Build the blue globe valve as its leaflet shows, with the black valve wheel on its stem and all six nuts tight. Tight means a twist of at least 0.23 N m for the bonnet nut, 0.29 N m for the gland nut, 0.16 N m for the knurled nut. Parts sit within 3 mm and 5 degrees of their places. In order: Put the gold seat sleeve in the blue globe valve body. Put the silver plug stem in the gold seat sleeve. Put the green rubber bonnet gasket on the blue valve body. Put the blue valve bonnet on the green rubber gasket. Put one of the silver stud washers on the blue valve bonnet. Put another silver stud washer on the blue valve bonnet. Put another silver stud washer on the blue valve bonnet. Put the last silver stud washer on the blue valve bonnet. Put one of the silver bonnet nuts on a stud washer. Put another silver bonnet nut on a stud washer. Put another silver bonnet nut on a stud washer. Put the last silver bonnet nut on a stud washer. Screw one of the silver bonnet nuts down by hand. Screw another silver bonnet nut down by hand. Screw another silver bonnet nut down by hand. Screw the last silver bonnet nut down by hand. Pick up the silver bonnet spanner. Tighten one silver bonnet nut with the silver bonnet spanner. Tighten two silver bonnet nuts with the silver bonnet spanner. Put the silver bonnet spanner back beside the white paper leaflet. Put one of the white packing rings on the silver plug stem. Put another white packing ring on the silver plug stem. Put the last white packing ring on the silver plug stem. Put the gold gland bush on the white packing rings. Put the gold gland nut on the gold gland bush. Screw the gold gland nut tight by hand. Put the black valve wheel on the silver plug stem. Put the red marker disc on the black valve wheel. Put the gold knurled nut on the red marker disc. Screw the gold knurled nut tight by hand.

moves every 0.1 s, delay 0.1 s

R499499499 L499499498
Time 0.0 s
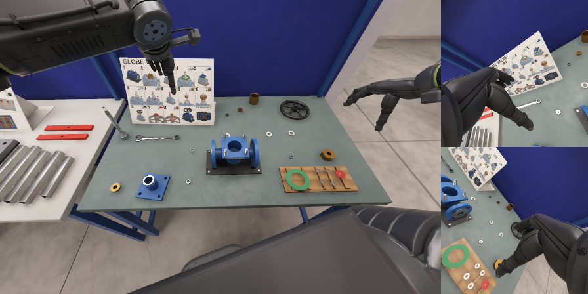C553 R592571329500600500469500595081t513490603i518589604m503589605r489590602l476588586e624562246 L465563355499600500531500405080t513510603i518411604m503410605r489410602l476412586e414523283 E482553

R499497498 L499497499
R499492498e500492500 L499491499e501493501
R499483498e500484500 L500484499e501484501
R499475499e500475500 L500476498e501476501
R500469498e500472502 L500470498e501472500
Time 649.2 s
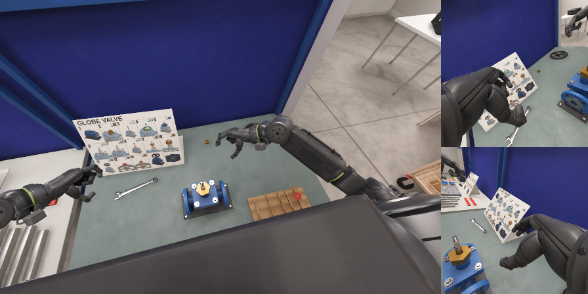C558 R508625326454585474429483569058t513504604i520574605m505574606r492534555l482533550e598604271 L409619290539592508488514402025t513487590i513434591m506464562r492467556l482467550e381566192 E487558

R573491503503512496500e514498455
R571491498503510495500e513495458
R566492494502509494500e512493461
R558492491502507493500e511491467
R549493490502506493500e510490472
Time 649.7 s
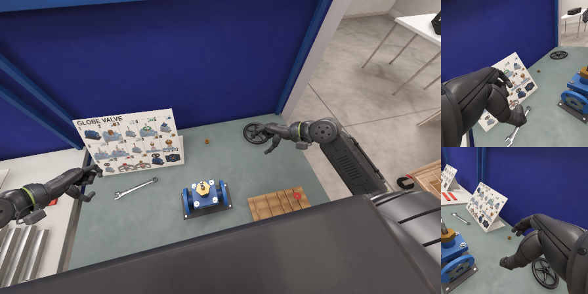C558 R538620328454588485441483579058t513504604i520574605m505574606r492534555l482533550e604604252 L409618290539592508488514402025t513487590i513434591m506464562r492467556l482467550e381566192 E487558

R540494491501505493500e508491478
R529495493501503495500
R518497495
R508498498500500498500
hold
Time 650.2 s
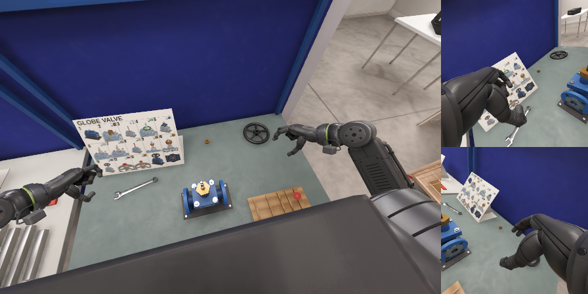C558 R555618325461591490446485583058t513504604i520574605m505574606r492534555l482533550e606600242 L409618290539592508488514402025t513487590i513434591m506464562r492467556l482467550e380566192 E487558

hold
R500500499
hold
hold
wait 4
R501504499e500504499 L500504499e500504500
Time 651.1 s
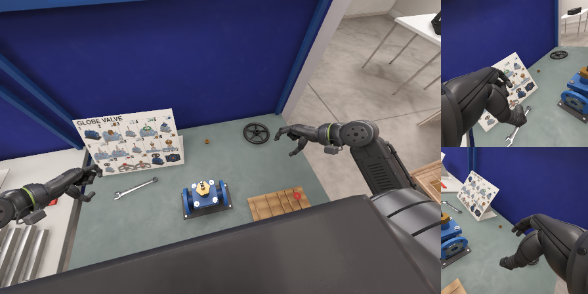C558 R556618325462592490445486583058t513504604i520574605m505574606r492534555l482533550e607600242 L409618290539592508488514402025t513487590i513434591m506464562r492467556l482467550e381566192 E487558

R501511499e500511499 L500510499e500511500
R500519499e500519499 L500519499e500519500
R500526500e499525499 L501526500e500524501
R500530500e498527498 L501530500e499525502
R500529500e499526499 L501529500e499525501
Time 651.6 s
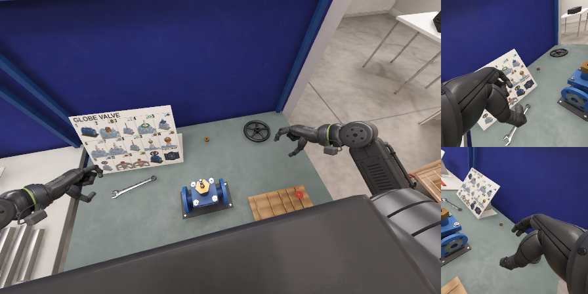C558 R556619325462592490445486583058t513504604i520574605m505574606r492534555l482533550e607599242 L409619290539592508488514402025t513487590i513434591m506464562r492467556l482467550e380565192 E487558

R500526499e500525499 L500526499e500525500
R501524499e500525499 L500524499e500525500
R501524499e500525499 L500524499e500525500
R501524500e500525500 L501524499e500525500
R500524500e500525500 L501524499e500525500
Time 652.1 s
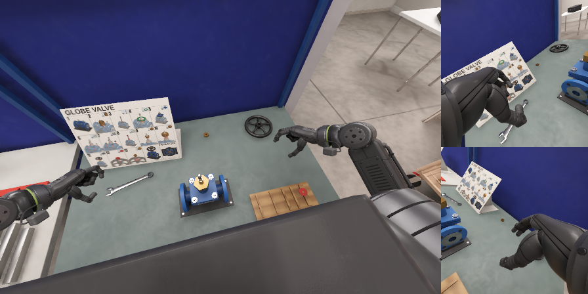C558 R556620325462592490445486583058t513504604i520574605m505574606r492534555l482533550e606599242 L409620290539592508488514402025t513487590i513434591m506464562r492467556l482467550e380565192 E487558

R500524500e500525500 L501524499e500524500
R500524499e500524499 L500524499e500524500
R501523499e501524499 L500523499e500524500
R501520499e502524500 L500520500e500525499
R500514499e502520501 L500514500e501522499
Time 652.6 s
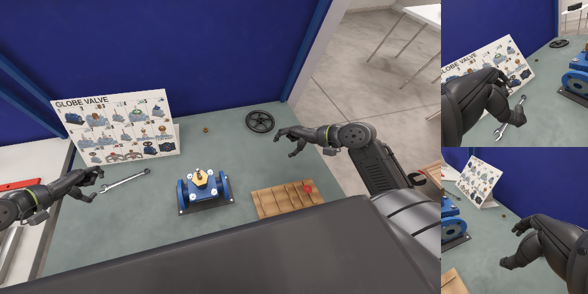C558 R556620325462592490445486583058t513504604i520574605m505574606r492534555l482533550e606599242 L409620290539592508488514402025t513487590i513434591m506464562r492467556l482467550e380565192 E487558

R500507499
L501502499
hold
hold
hold
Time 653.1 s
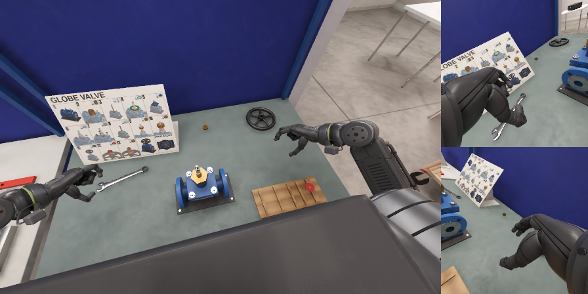C558 R556618325462592490445486583058t513504604i520574605m505574606r492534555l482533550e607600242 L409618290539592508488514402025t513487590i513434591m506464562r492467556l482467550e381567192 E487558

R500505514500506499500t500499500i500501500m500501500
R500509529499511497500t500498500i500502500m500502500
R500514546498517495500 L500500500
R500516556498521494500
R500518562498524494500
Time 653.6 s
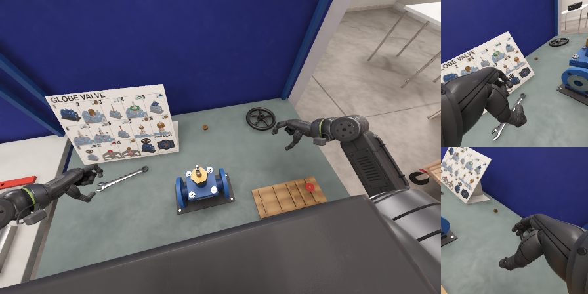C558 R556622336464593493457490590061t513502604i520576606m505576606r492534555l482533550e606601248 L409619290539592508488514402025t513487590i513434591m506464562r492467556l482467550e381567192 E487558

R500518564498524493500
R500518564498525493500e471515549
R500518564499525493500
R500518564499525493500
R500518564499524492500
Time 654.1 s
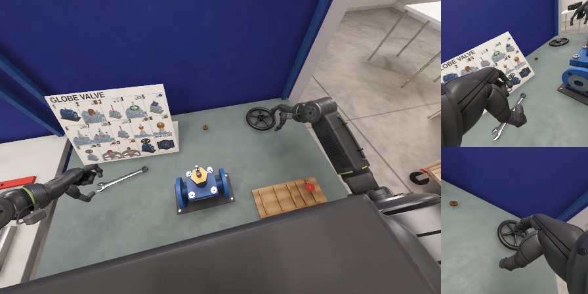C558 R556630364472596500491497600061t513502604i520576605m505576606r492534555l482533550e597606270 L409618290539592508488514402025t513487590i513434591m506464562r492467556l482467550e381567192 E487558

R499521563498524492500
R499525560498524493500
R499531551499523493500
R499534540500521493500
R499533525500515494500
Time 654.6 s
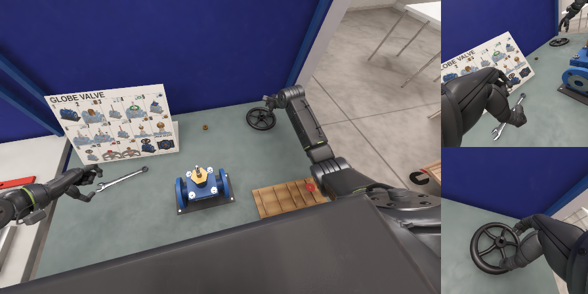C558 R557642389482598503525501597062t513502604i520576605m505576606r492534555l482533550e578606291 L409618290539592508488514402025t513487590i513434591m506464562r492467556l482467550e381567191 E487558

R499528513500509496500
R500519505501505498500
R501511501
hold
R501501499500500500500
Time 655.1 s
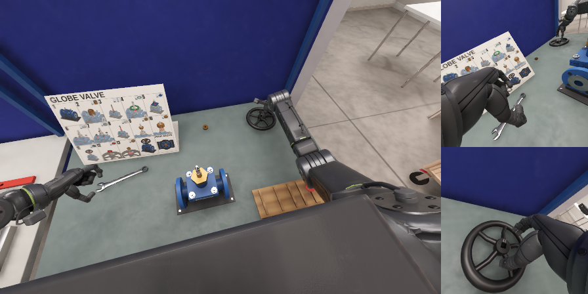C558 R556651395487599505536500593062t513502604i520576605m505576606r492534555l482533550e569605296 L409618290539592508488514402025t513487590i513434591m506464562r492467556l482467550e381567191 E487558

hold
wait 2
R501508500500501500500
R502516501
R502523502500502500500
R502523501
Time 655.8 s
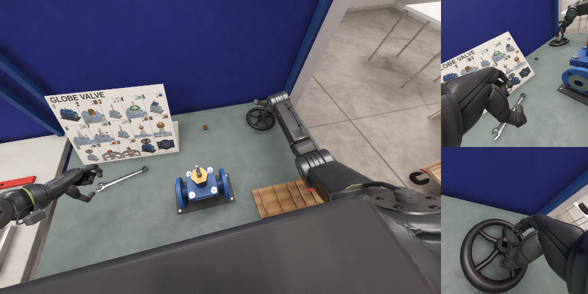C558 R557654395487599505537500593062t513502604i520576605m505576606r492534555l482533550e568605297 L409618290539592508488514402025t513487590i513434591m506464562r492467556l482467550e381567191 E487558

R501520500
R500515499
R500509499
hold
hold
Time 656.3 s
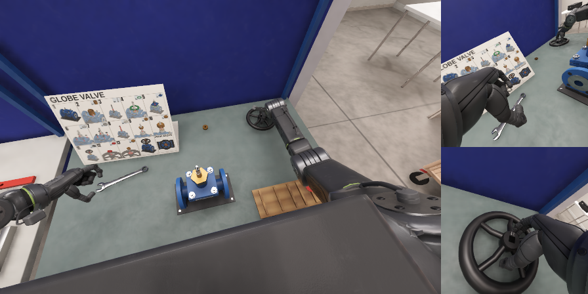C558 R557662396487599505538500592062t513502604i520576605m505576606r492534555l482533550e565605298 L409618290539592508488514402025t513487590i513434591m506464562r492467556l482467550e381567191 E487558

hold
R501500499t500506500i500495500m500495500
Rt500512500i500489500m500489500
Rt500512500i500489500m500488500
Rt500511500i500489500m500488500
Rt500510500i500488500m500487500
